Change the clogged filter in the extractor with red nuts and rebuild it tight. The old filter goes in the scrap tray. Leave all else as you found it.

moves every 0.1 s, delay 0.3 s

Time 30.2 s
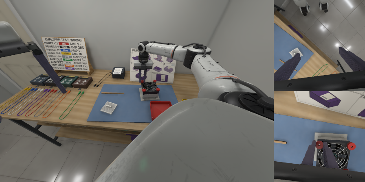C543 R512612397500600500599500514023e563539343 L429549290500600500430500428128e408492219 E453543

hold
hold
hold
R500500500
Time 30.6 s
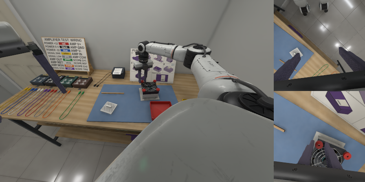C543 R512612398500600500595500533034e563539343 L429549290500600500430500428128e408492219 E453543

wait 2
R500500500500515500500
R500500500500532500500
R500500500500543500500e501497500
R500500500500550500500
R500499501500554500500
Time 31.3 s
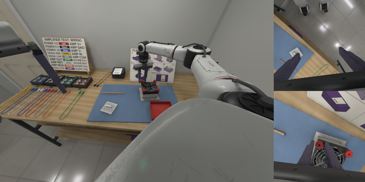C543 R512612398500600500599500517034e563539343 L429549290500600500430500428128e408492219 E453543

R500500500500555500500
R500500500500555500500
R500500500500555500500e499499501
R500500500500555500500
